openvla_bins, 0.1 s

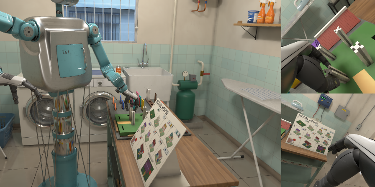R -478 24 1030, 30 84 46, 95 -21 -25, 96, tips 15 -12 123, 21 106 124, 4 106 125. L -59 103 1590, -6 96 27, -97 0 -22, 21, tips 15 -21 124, 15 -69 125, 7 -45 65. Base. Camera 1450, 4 -96 -27

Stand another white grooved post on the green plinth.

128 128 128 128 128 128 255 128 128 128 128 128 128 128 128 128 128 126 128 128 128 128 52 128 128 127 128 128 128 127 127 131 128 128 128
